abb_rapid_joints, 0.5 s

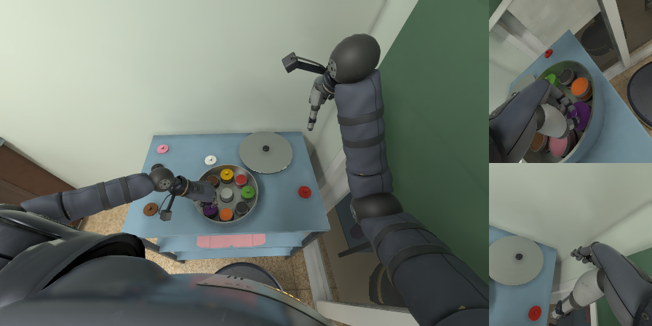R joints 52 1 -29 103 8 -115 32, 571 -54 374, 0 0 -100, 100 0 0, 96, tips 15 -12 123, 21 106 124, 4 106 125, -13 107 122, -28 104 102. L joints -1 62 -38 115 73 -40 -45, 337 221 55, 3 -2 -100, -34 94 -3, 1, tips 16 -36 123, 17 -59 125, 6 -45 63, -10 -43 56, -22 -42 51. Torso joints 839. Base. Camera 116 19 720, 55 16 -82, 27 -96 0
T_ROB_R: MoveAbsJ [51.6,0.5,-29.2,102.7,8.3,-115.0,31.8], vmax, fine, tool0;
T_ROB_R: g_MoveTo 96.0;
T_ROB_R: Set_thumb [14.9,-12.0,123.1];
T_ROB_R: Set_index [21.1,105.7,124.2];
T_ROB_R: Set_middle [3.9,106.3,125.3];
T_ROB_R: Set_ring [-12.5,106.7,121.6];
T_ROB_R: Set_little [-28.2,104.4,102.2];
T_ROB_L: MoveAbsJ [-0.8,61.8,-37.6,114.6,73.2,-40.0,-44.6], vmax, fine, tool0;
T_ROB_L: g_MoveTo 0.9;
T_ROB_L: Set_thumb [16.2,-36.0,123.4];
T_ROB_L: Set_index [17.3,-59.0,124.8];
T_ROB_L: Set_middle [6.3,-44.8,63.1];
T_ROB_L: Set_ring [-10.0,-43.1,55.7];
T_ROB_L: Set_little [-21.8,-41.8,51.1];
Set_torso [839.3];
Set_base [0.0,0.0,0.0];

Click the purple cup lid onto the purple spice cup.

T_ROB_R: MoveAbsJ [51.9,0.4,-29.1,102.0,8.3,-114.8,31.7], vmax, fine, tool0;
T_ROB_L: MoveAbsJ [-0.6,60.8,-38.4,112.8,73.4,-39.9,-46.0], vmax, fine, tool0;
T_ROB_L: g_MoveTo 17.9;
T_ROB_L: Set_thumb [14.9,-22.4,125.0];
T_ROB_L: Set_index [14.9,-71.9,125.8];
T_ROB_L: Set_middle [6.3,-41.9,68.1];
T_ROB_L: Set_ring [-10.0,-42.1,59.7];
T_ROB_L: Set_little [-21.8,-40.8,54.2];
Set_torso [837.8];
Set_base [0.1,0.0,0.0];
